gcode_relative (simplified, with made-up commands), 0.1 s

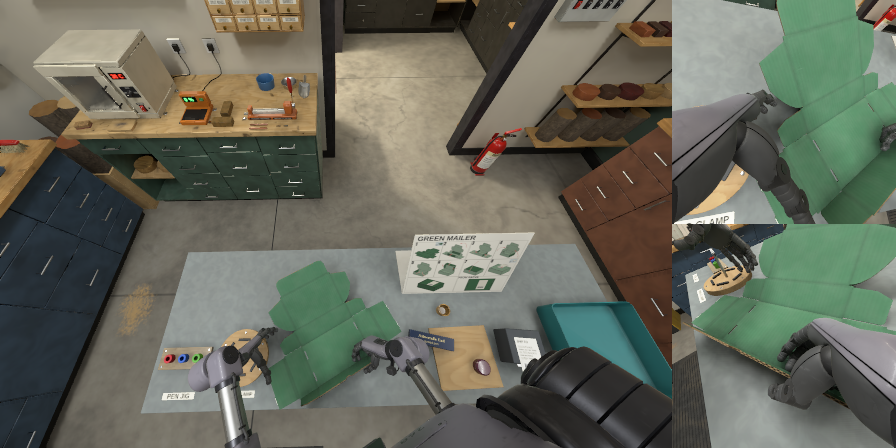R 111 -78 24, -36 59 -73, 93 25 -25, 32, tips 16 21 124, 23 72 125, 5 64 122, -11 41 64, -27 37 58. L 272 175 92, -61 -45 -65, -78 24 57, 96, tips 15 37 107, 29 -132 104, 5 -133 105, -19 -133 101, -45 -125 82. Base. Camera 217 -30 973, 41 -21 -89, -46 -89 0

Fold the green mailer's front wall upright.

T1 G91 G1 X0.0 Y0.0 Z0.0 A0.0 B0.0 C0.0 S60.8
T1 M100 (thumb) 0.3 -1.9 -0.6
T1 M100 (middle) 0.0 3.2 0.1
T1 M100 (ring) 0.0 0.0 -1.8
T2 G91 G1 X-1.6 Y-0.3 Z0.3 A-0.2 B0.2 C0.3 S96.0
